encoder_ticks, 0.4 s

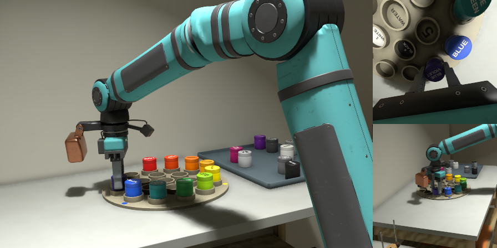R joints -17 14 95 0 70 -52, 755 211 40, 0 0 -100, -93 36 0, 40. Camera -281 459 362, 91 -39 -17, -40 -92 -5
1855,2209,3130,2047,2850,1455,40

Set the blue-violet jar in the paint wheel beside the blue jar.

1855,2208,3126,2046,2855,1455,56
